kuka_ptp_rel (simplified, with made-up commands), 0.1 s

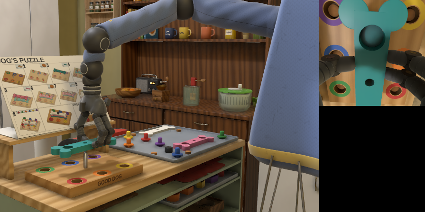R joints 104 2 -112 91 -68 13 3, 728 172 990, 0 1 -100, -100 6 0, 40, tips 0 -34 159, 15 29 160, -15 29 160. Torso joints 767. Base. Camera -244 1116 1338, 58 -80 -15, -81 -59 1

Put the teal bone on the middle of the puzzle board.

PTP_REL {A1 -0.29, A2 -0.06, A3 -0.13, A4 -0.04, A5 0.14, A6 -0.28, A7 0.02}
GRIP(25.4)
